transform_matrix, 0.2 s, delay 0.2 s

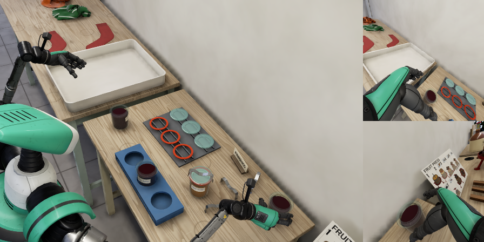R 741 -508 119, 79 18 -58, 23 -97 1, 96, tips 15 -12 123, 24 106 124, 7 106 125, -10 41 66, -21 39 60. L 437 385 347, 51 -59 -63, -67 -73 14, 96, tips 15 12 123, 21 -106 124, 4 -106 125, -13 -107 122, -28 -104 102. Base. Camera -8 -814 1186, 48 56 -68, 78 -62 5
right matrix: 0.566 0.225 0.793 0.741 0.139 -0.974 0.177 -0.508 0.813 0.010 -0.583 0.119; gripper: 0.096; thumb: 0.015 -0.012 0.123; index: 0.024 0.106 0.124; middle: 0.007 0.106 0.125; ring: -0.010 0.041 0.066; little: -0.021 0.039 0.060
left matrix: 0.542 -0.666 0.513 0.437 -0.346 -0.733 -0.586 0.385 0.766 0.140 -0.627 0.347; gripper: 0.096; thumb: 0.015 0.012 0.123; index: 0.021 -0.106 0.124; middle: 0.004 -0.106 0.125; ring: -0.013 -0.107 0.122; little: -0.028 -0.104 0.102
base: 0.000 0.000 0.000

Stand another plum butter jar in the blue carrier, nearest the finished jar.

right matrix: 0.568 0.218 0.794 0.774 0.134 -0.976 0.173 -0.500 0.812 0.008 -0.583 0.078; gripper: 0.093; thumb: 0.015 -0.005 0.124; index: 0.024 0.096 0.125; middle: 0.006 0.099 0.125; ring: -0.010 0.040 0.067
left matrix: 0.542 -0.666 0.513 0.438 -0.346 -0.733 -0.586 0.385 0.766 0.140 -0.627 0.347
